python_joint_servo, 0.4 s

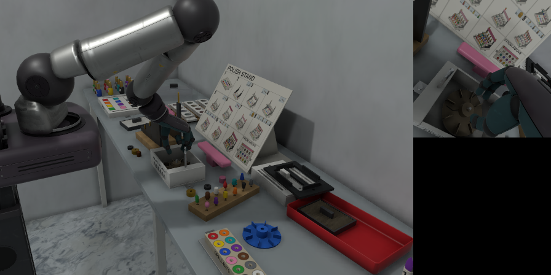R joints 27 68 55 131 45 -65 -55, 425 129 82, 0 0 -100, 100 -6 0, 33, tips 15 23 124, 24 71 125, 6 71 125, -10 40 66, -21 39 59. Torso joints 749. Base. Camera -23 -860 599, 45 80 -40, 87 -49 1
arm.servo_j([0.463, 1.187, 0.966, 2.280, 0.791, -1.139, -0.963])
arm.gripper.move(0.033)
arm.move_thumb(0.015, 0.023, 0.124)
arm.move_index(0.024, 0.071, 0.125)
arm.move_middle(0.006, 0.071, 0.125)
arm.move_ring(-0.010, 0.040, 0.066)
arm.move_little(-0.021, 0.039, 0.059)
torso.move(0.749)
base.move(0.000, 0.000, 0.000)

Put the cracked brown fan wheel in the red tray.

arm.servo_j([0.418, 1.313, 0.862, 2.228, 0.652, -1.169, -0.902])
arm.move_thumb(0.015, 0.022, 0.124)
arm.move_ring(-0.010, 0.040, 0.065)
